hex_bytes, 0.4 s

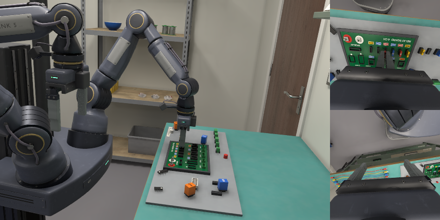R -210 244 663, 0 100 0, 22 0 98, 110. L 101 468 1069, 0 100 0, 12 0 99, 4. Base. Camera 526, 2 30 95, 100 -7 0

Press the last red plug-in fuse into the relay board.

80080080080080080000080D805840800800800FFC800800800
